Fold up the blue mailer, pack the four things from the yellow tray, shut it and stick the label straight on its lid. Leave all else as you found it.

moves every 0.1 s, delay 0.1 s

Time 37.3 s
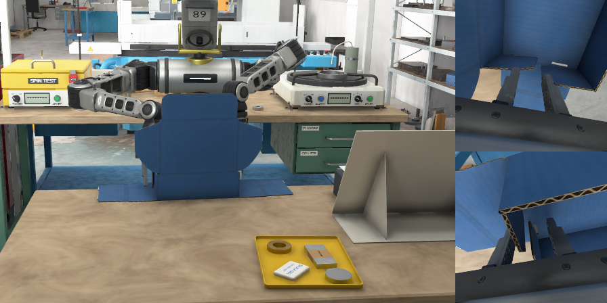C516 R452645673507591459599500516043e388591734 L509633682501599488490512599035e552557742

R500501499500500500472
hold
hold
hold
L503493511501502499500
L505474519500506498500
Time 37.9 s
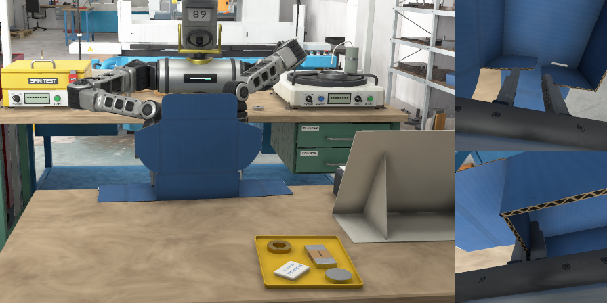C516 R452645673507590458599500516002e387591734 L509633683501599488490512599035e552557742

L510473526495515496500
L515489533491524493464e527475526
L517504535490528492500e532486525
L515512534489529493500e536501520
L512519532489529493500e535513515
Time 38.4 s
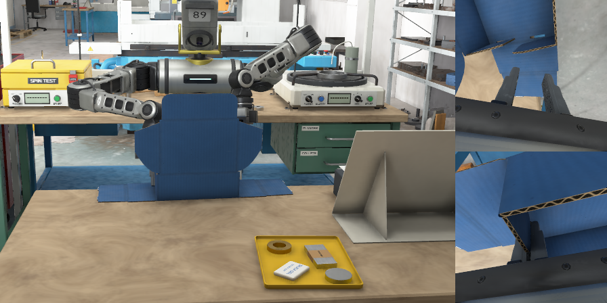C516 R452645673507590458599500516002e387591734 L515626697505597475524523594036e565546753

L510525531489529493500e534522512
L509528528489529492500e531528510
L508530523489529492500e530536509
L505534514489529493500e528546508
L503537505489528493500e525551508
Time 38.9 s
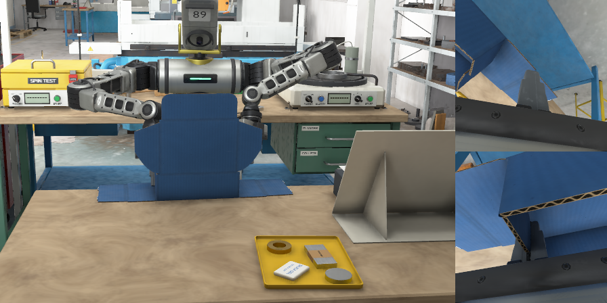C516 R452645673507590458599500516002e387591734 L521639713498589454572533560000e584559760

L502540499489528493500e520551510
L501540495489528493500e517548513
Re500500500 L502536489490525493500e512540513
L503529483491521495500e506531510
L505517475495512497500e500517502
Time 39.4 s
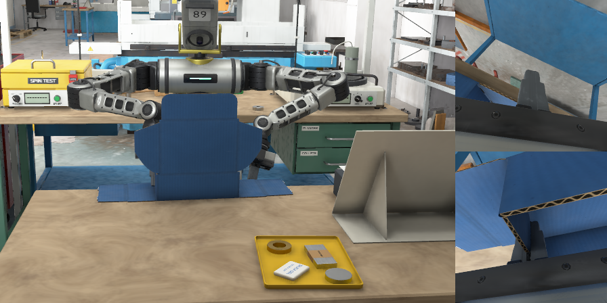C516 R452645673507590458599500516002e387591734 L522660712481580443595529509000e594585765

L506504470498504499500
L503493479
L502487493
L499481499
L496476499499500500500
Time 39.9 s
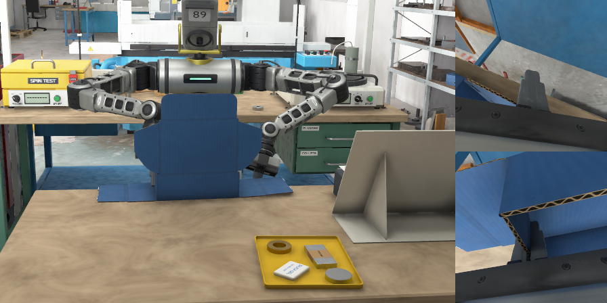C516 R452645673507590458599500516002e387591734 L524660702477578441596527497000e594587765

L491471497495498497500
L485468497490497494500
R500501500 L479469496488495492500
L475473495489493491500
L475482495490493491500e466496465
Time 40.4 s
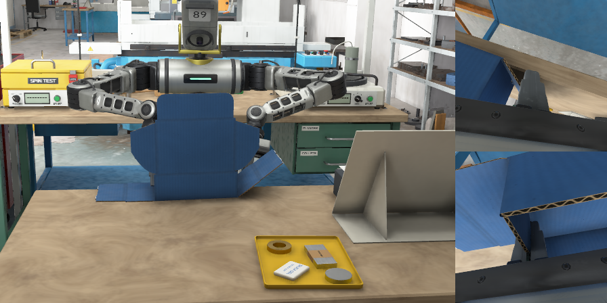C516 R452645672507591458599499515002e387591734 L517645701488570430599517500000e591583761

L478489495491494493500e466493469
L487495497e477494482
L495498499498499499500e493497494
hold
hold
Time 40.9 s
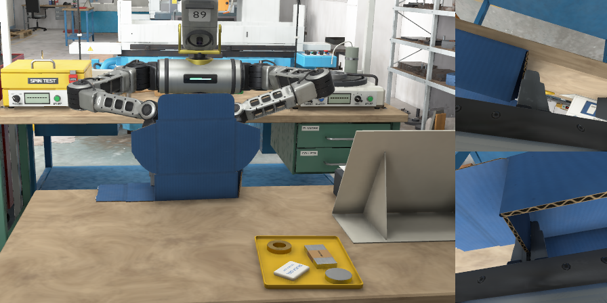C516 R452645672507590458599499515002e387591734 L510641700499564423599509506000e578580749

L502484493504502501500
L506469488509505502510
L507464489515509508500
L506467493520511514540e525482528
L506472492522508515536e516490519
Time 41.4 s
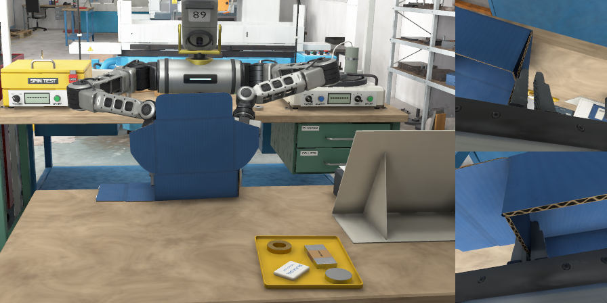C516 R452645672508591458599498515002e387591734 L513629696487576436599516499025e584572755

L501478491522506514540
L498491490521503509537
L492503490519501506510
L486513491516500504500
L481517492512500502500
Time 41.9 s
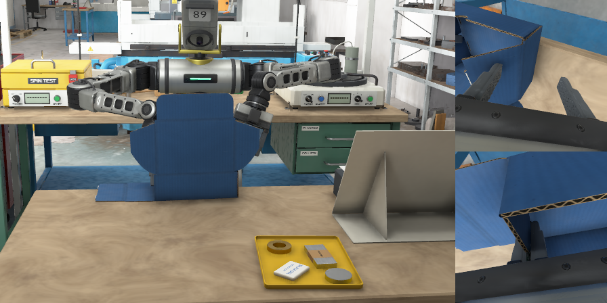C516 R452645672507590458599499515002e387591734 L513624692469590471594533502085e585570757

L480520493510499500500
L482522495508498498491
L486523497505498491500
L490523499503497484471
L497521500503497480500
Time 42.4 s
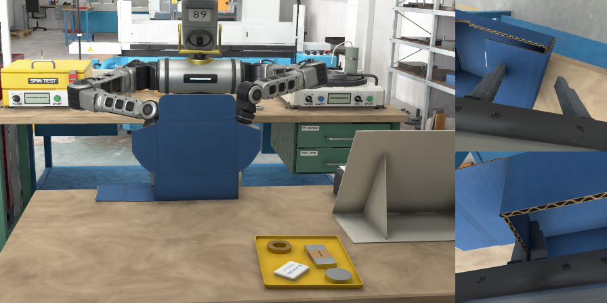C516 R452645672506590457599500515002e387591734 L503634689477596484596525508061e572573746

L504521501503497478486e463491484
L508521502503496476500
L508514501502497478500
L507507501502498486500
L506504501501499495483
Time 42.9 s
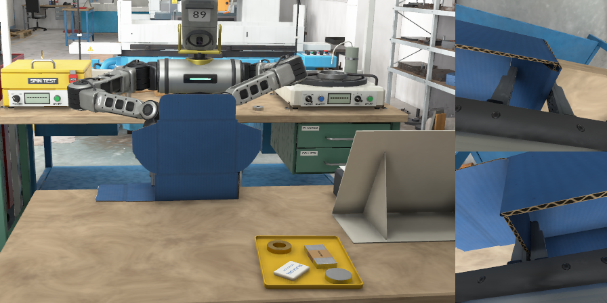C516 R452645673506590458599500515002e387591734 L505642690515598488598486514043e553569739

L506502500
L505503500500500499490
L505503500500500498490
L504504500500500497490
L502504500500500500490
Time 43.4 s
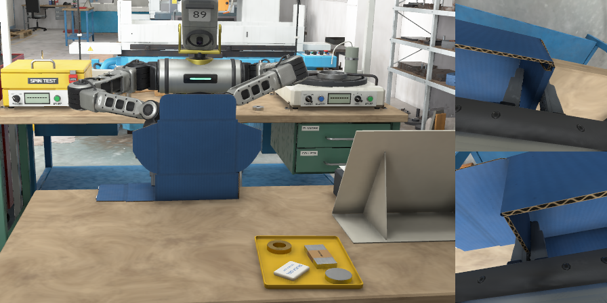C516 R452645673506590458599500515002e387591734 L507642690513598488598488514022e554569739

L500504500500501504490
L499504500500501506492
L498503500500501507494
L498503500500501504495
L498503500
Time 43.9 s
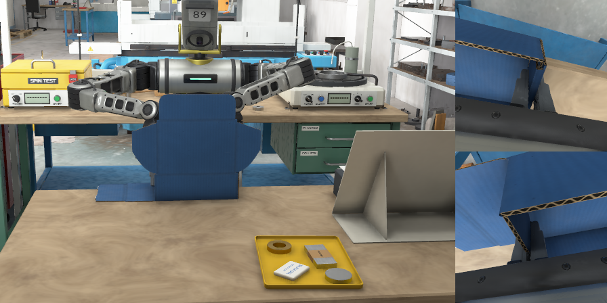C516 R452645673506590458599500515002e387591734 L507642690502599486599499513009e561570741

hold
hold
L498507500500500500506
L498511500
L498515500
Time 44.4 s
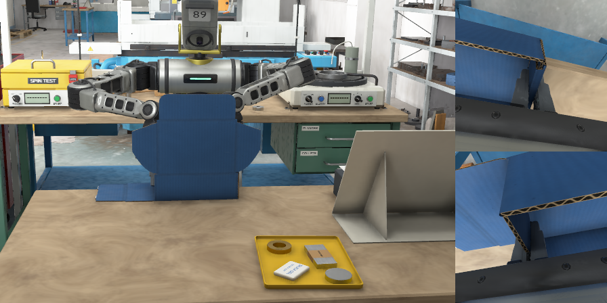C516 R452645673506590458599500515002e387591734 L507642690502599486599499513009e561570741

L498519500
L498522500501500501506
L498522501
hold
L498513501
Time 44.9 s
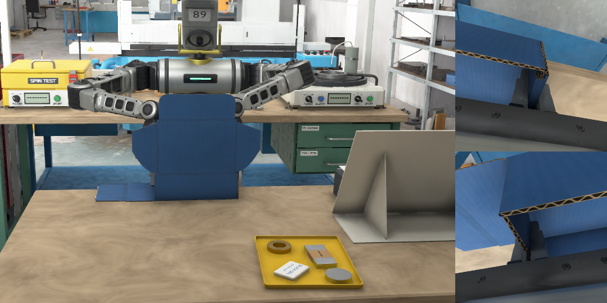C516 R452645673506590458599500515002e387591734 L507646690502599486599499513009e560572740

hold
hold
R501501500501499500522 L498505501501501500490
R501497501 L498501501
R500477509
R495455517500500499500 L499500501
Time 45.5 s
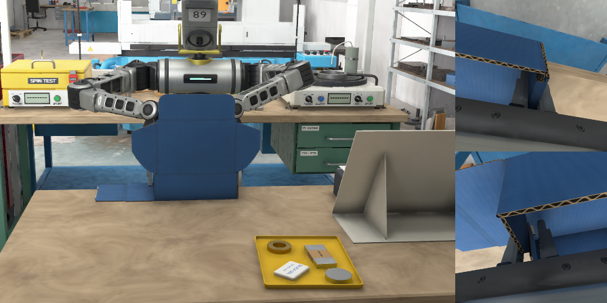C516 R452645673507591458599500516024e387591734 L507647690502599486599499512009e560573740

R486453524498499498500
R476465527495498496476
R466488530492497493500
R461511533489496490500
R464529534488495489500 L500501500500500500500
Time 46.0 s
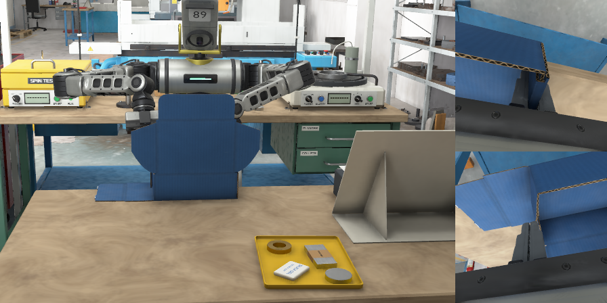C516 R443627686514586452598495519000e371585745 L507647690502599486599500512009e560573740

R471540531488495490500
R483549518488495490500
R492554504488495490500
R498550492489495491500
R501541483492496493500
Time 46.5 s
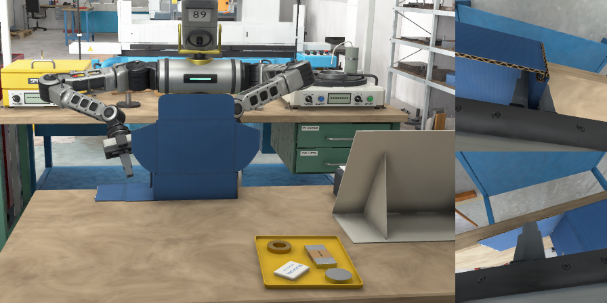C516 R430649698534568435594482531000e353593773 L507647690502599486599500512009e560573740

R504523475496497496500
R504506471
R502493479
R500486492
R501481500
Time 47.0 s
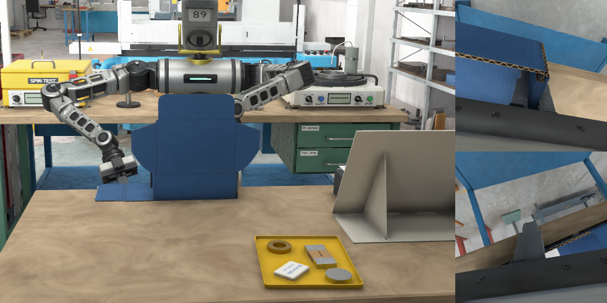C516 R431659687542561432591478536000e357599767 L507647690502599486599500512009e560573740

R504477501500501501500
R510474500499502502500
R516474501499503503500e504495490
R522477502499506505500e509497481
R525481502499508506500e517503473
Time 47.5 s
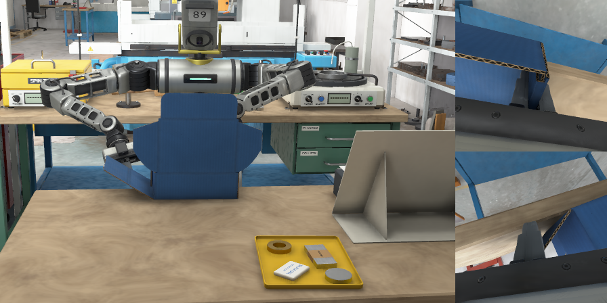C516 R434647687538562431592481534000e357595766 L507647690501599486599501513009e561573741

R525488502499508506500
R521493502499507505500
R513496501
R505499500500501501500
R501500500
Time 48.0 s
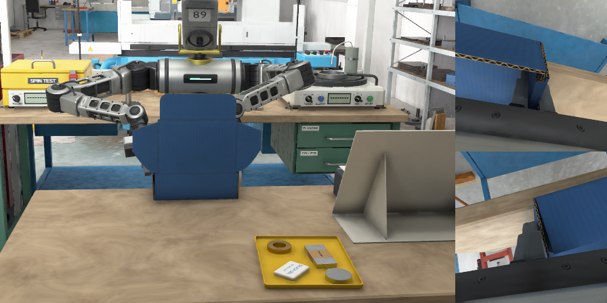C516 R445641688523563426597490522000e365597754 L507647690502599486599500513009e560573740

R501500500
R501497500
R497484499504500501500
R493471499509499501510
R493468497515495497500
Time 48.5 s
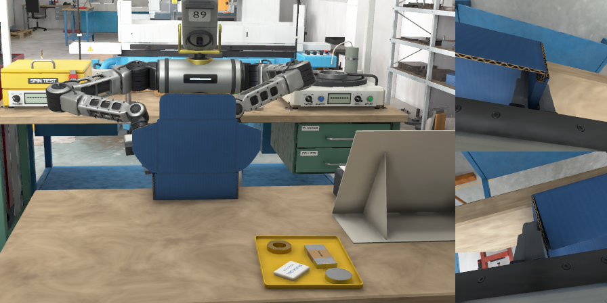C516 R445638688523566428597491522000e365596753 L507647690502599486599500512009e560573740

R495470495521492493537e495483503
R496474492524492492500e503490495
R501478492525493492540
R503489492523496496537
R509500493520498499510
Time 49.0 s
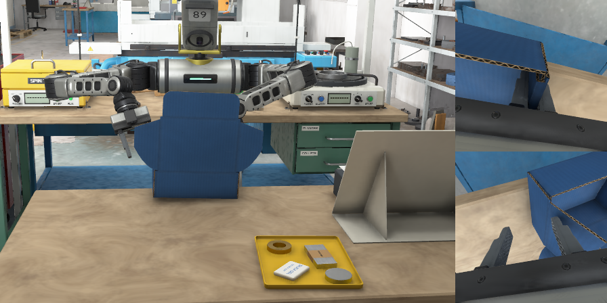C516 R441624685536584460593473526075e365587752 L507647690499599486599503513009e562573741

R514511494517500501500
R519516496514501502500
R521520498511501502500
R520522499508501503491
R516523501504502508500
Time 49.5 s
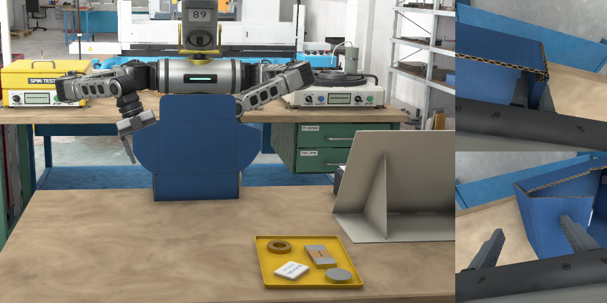C516 R447627682537592486592466519085e378587740 L507647690502599486599500513009e560573740

R511523502500503515479
R505522501498504520500
R498521500497504522487
R494519500496503523500
R491515499497503523500
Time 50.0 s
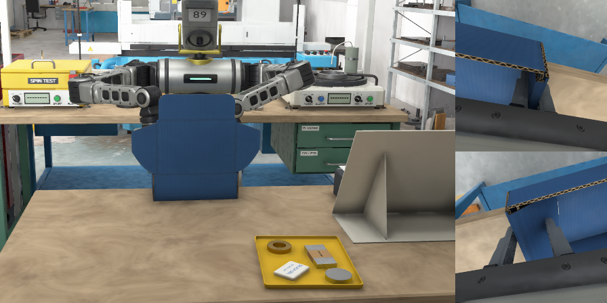C516 R453638683510599488599492513043e390587732 L506647690502599486599500513009e560573740

R492509499498502516500
R494505499499501507483
R494503499
R494503499500501502490
R494503499500501502490
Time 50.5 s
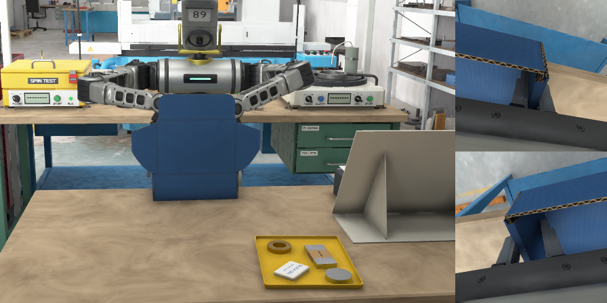C516 R450642683488598485599513511029e396585730 L506647690502599486599500513009e560573740

R495504499500500503490
R496504499500500504490
R498505500500501504490
R499505500500501504492
R500505500500501504493
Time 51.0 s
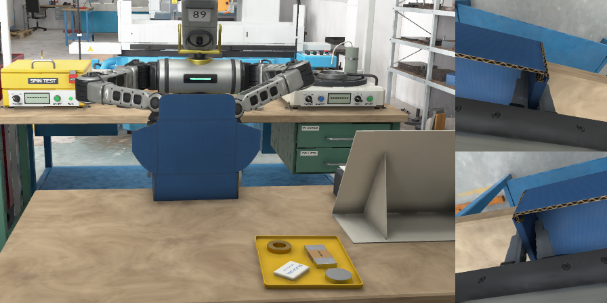C516 R449642682490598485599512511014e394585730 L507647690502599486599500513009e560573740

R500505500500501504493
R500505500500501504493
R500505500500501501500
R501505500501501498500
R501504500501500496500
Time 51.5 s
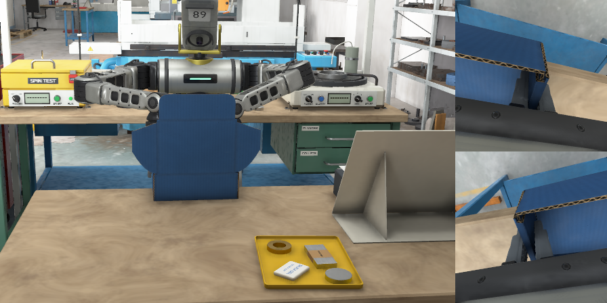C516 R449642683494599485599507512011e393586731 L507647690502599486599500513009e560573740

R502504500501500495495
R501504500501501497495
hold
hold
R501508500500501500506
